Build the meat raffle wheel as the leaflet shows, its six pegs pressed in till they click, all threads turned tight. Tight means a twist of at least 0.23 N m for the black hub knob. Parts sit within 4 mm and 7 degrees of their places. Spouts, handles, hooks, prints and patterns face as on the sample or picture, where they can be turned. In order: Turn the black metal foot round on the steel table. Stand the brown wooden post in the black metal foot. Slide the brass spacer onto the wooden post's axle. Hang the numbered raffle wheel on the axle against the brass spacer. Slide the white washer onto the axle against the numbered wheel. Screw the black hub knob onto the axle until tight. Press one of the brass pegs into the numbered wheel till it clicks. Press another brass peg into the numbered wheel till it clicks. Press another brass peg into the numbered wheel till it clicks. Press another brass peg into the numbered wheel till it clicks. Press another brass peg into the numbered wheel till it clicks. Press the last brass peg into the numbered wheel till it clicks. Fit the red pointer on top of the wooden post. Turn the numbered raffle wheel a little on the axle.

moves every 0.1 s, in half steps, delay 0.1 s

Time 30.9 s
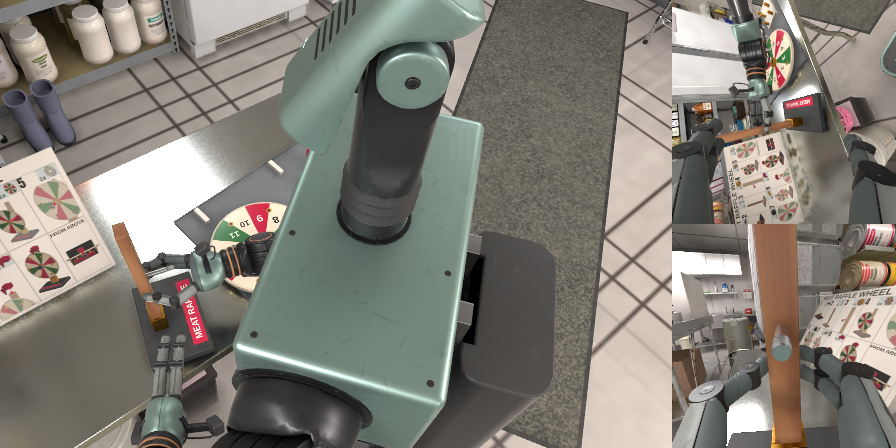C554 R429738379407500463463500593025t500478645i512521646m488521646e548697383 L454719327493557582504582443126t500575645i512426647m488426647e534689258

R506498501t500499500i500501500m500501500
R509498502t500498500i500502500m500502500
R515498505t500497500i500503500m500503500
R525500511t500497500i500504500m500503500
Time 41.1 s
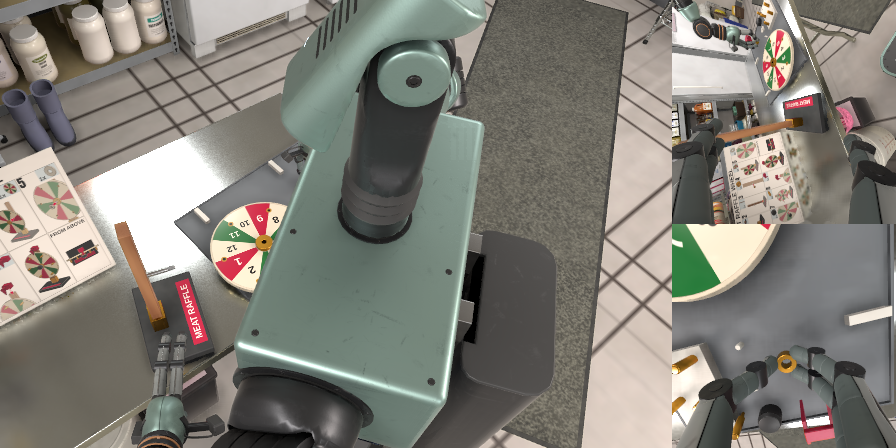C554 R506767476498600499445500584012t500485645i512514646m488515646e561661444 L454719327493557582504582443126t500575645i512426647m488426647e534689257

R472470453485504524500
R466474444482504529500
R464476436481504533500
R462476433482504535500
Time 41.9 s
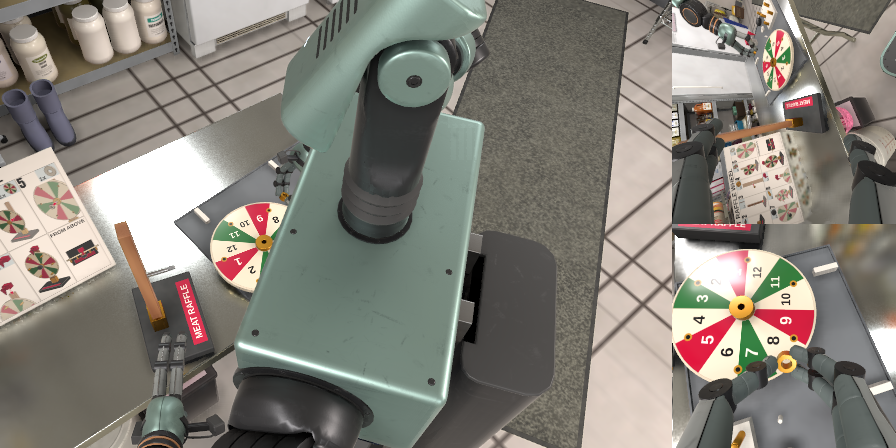C554 R491756452457587477450498586011t500485645i512514646m488515646e565644451 L454719327493557582504582443126t500575645i512426647m488426647e534689257

R458468419481502533500
R458466417481504533500
R453462414482504535500
R455462412482504535500
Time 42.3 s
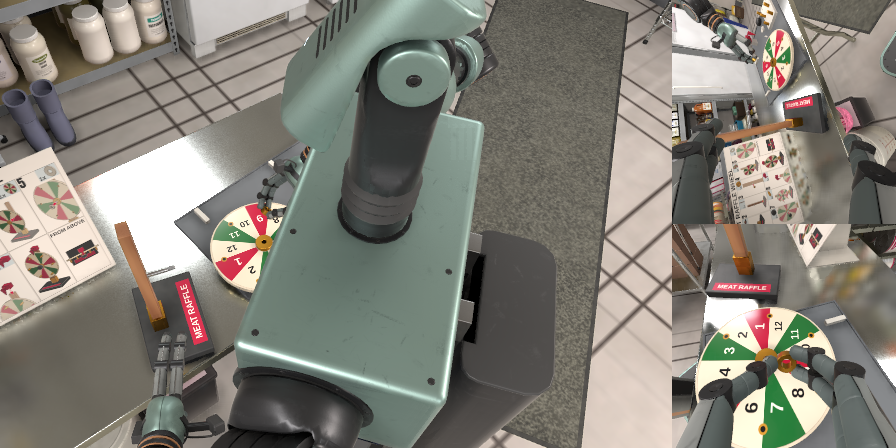C554 R483751438440574469452498588011t500485645i512514646m488515646e569647447 L454719327493557582504582443126t500575645i512426647m488426647e534689258

R455460412482504535500
R457460414482504535500
R457462416482504535500
R457462416482504535500
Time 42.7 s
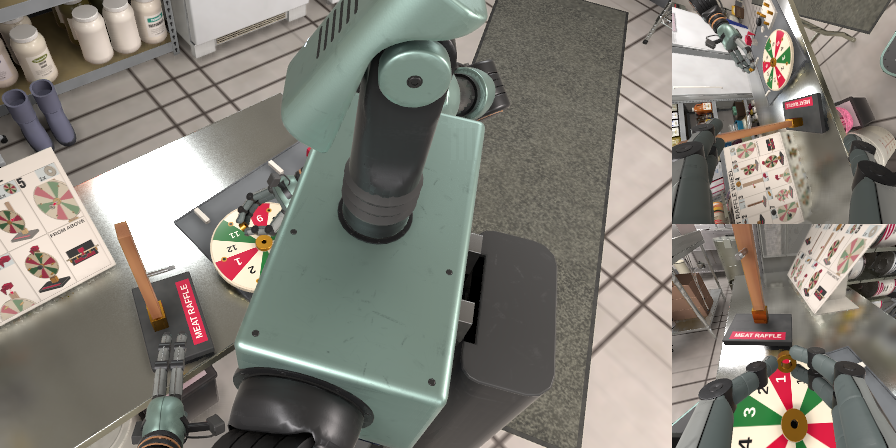C554 R472741419421549463456497590011t500485645i512514646m488515646e576657436 L454719327493557582504582443126t500575645i512426647m488426647e534689258

R458464417482504535500
R458464417482504535500
R461466423481502533500
R463468429483502533500
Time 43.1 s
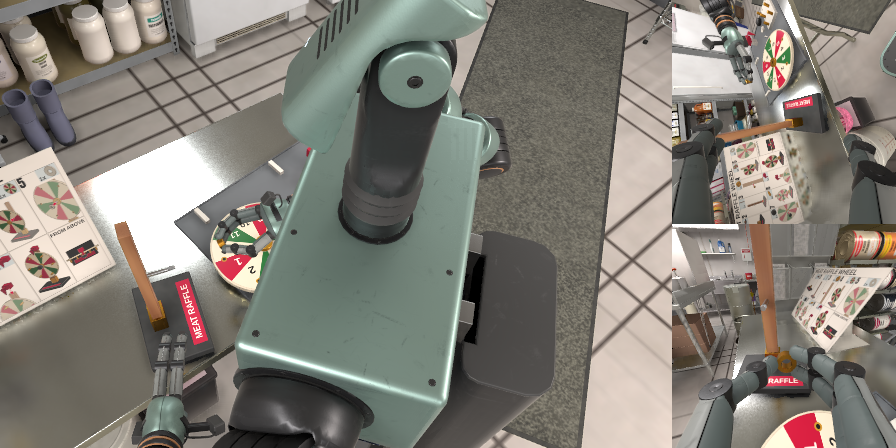C554 R463733402411523461459498591011t500485645i512514646m488515646e579672417 L454719327493557582504582443126t500575645i512426647m488426647e534689258

R465476440484502528500
R468480450487502524500
R476488467491500514500
R481492480
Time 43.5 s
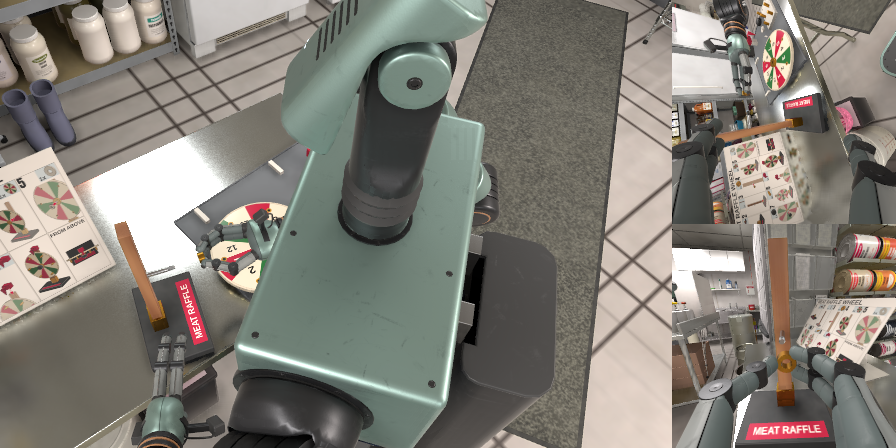C554 R456728391408502461461499592011t500485645i512514646m488515646e575682400 L454719327493557582504582443126t500575645i512426647m488426647e534689258

R485498489
R488498495
R493500497498500500500
R495498497i500490496
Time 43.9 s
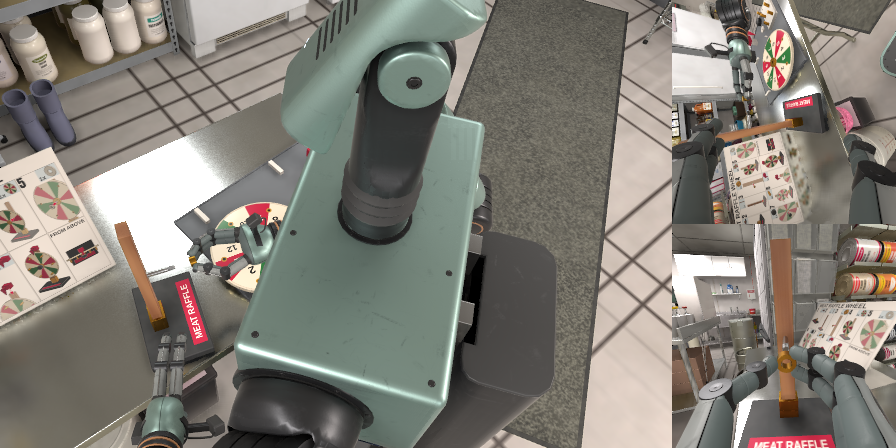C554 R453728389408501461461500592011t500485645i512514646m488515646e572685396 L454719327493557582504582443126t500575645i512426647m488426647e534689258

hold
R498498499
hold
hold
hold
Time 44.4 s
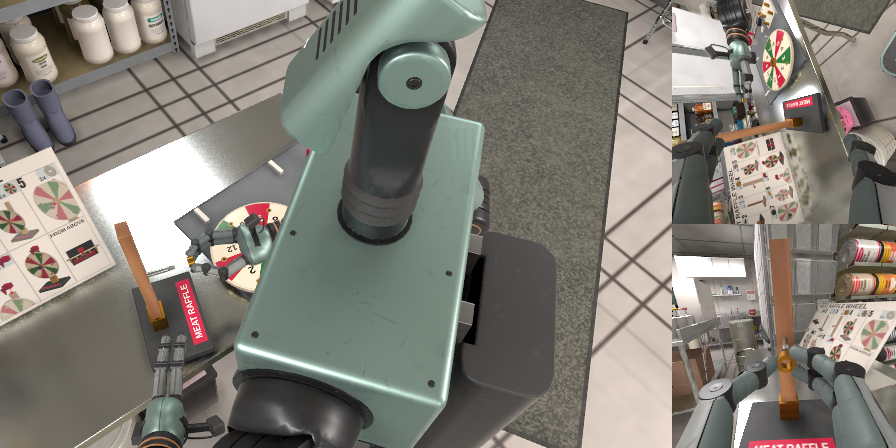C554 R452728389408500461461500592011t500485645i512514646m488515646e571686395 L454719327493557582504582443126t500575645i512426647m488426647e534689258

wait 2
R500500498
R498500499
hold
R496500499
R493500497500502502500
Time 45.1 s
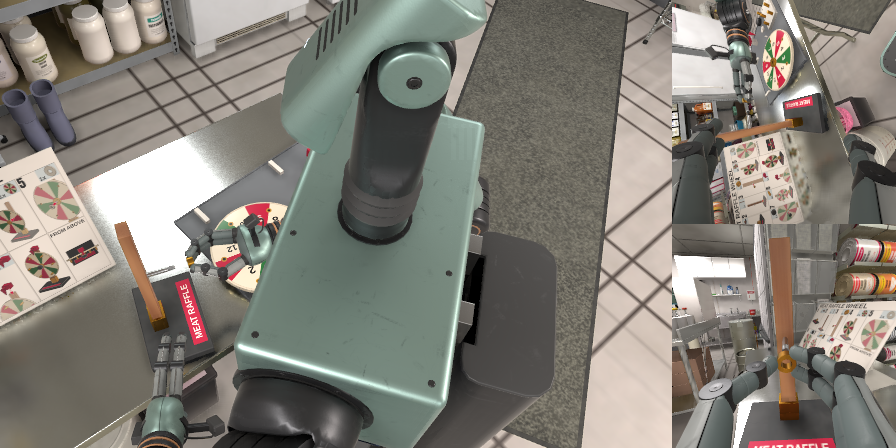C554 R452728389408500461461500592011t500485645i512514646m488515646e571686395 L454719327493557582504582443126t500575645i512426647m488426647e534689258

R490498494
R488498493
R484498493
R484500492
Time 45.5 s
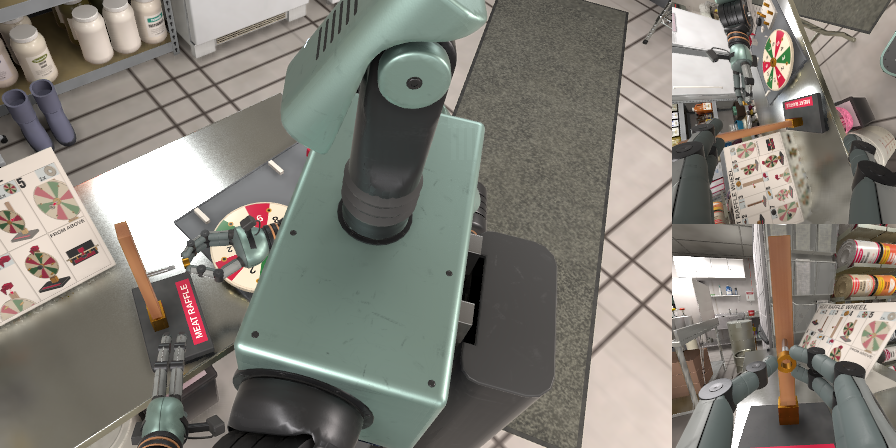C554 R450728388408499462462500592011t500485645i512514646m488515646e570687394 L454719327493557582504582443126t500575645i512426647m488426647e534689258

R486500493
R488500495
R491498496
R493498496
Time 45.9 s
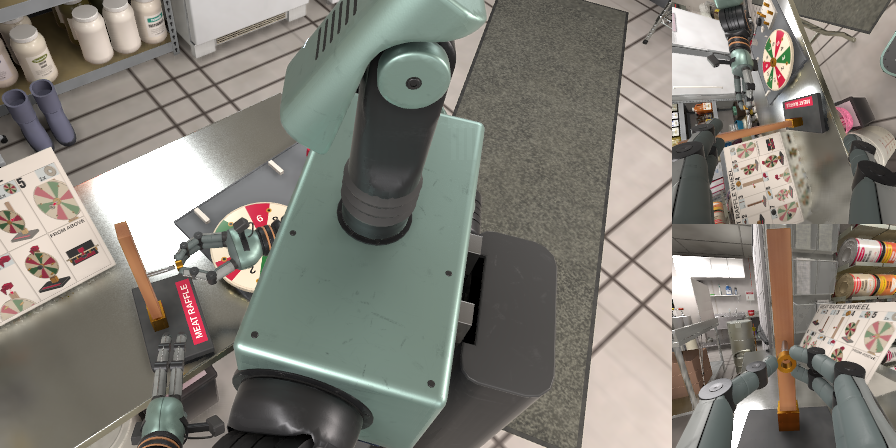C554 R447728386408499462462500592011t500485645i512514646m488515646e567689392 L454719327493557582504582443126t500575645i512426647m488426647e534689258

R493498496
R490500494
R490500494
R491498496
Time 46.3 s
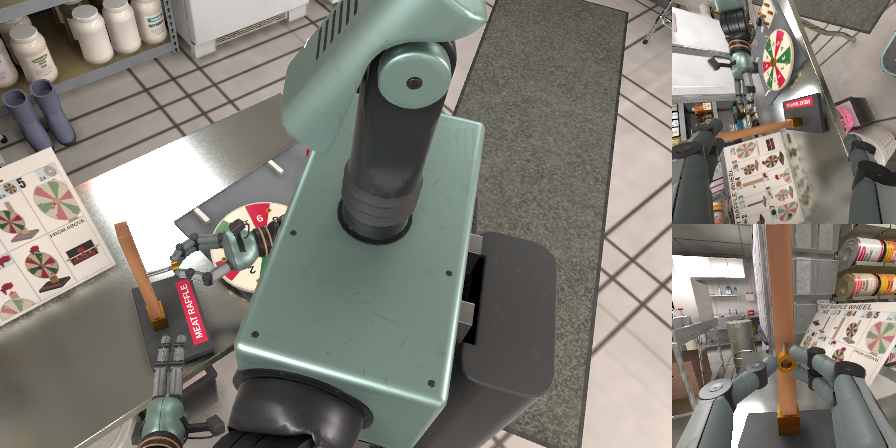C554 R445728386408499462462500592011t500485645i512514646m488515646e566689391 L454719327493557582504582443126t500575645i512426647m488426647e534689258

R491498496
R490498494
R490498494
R493498496
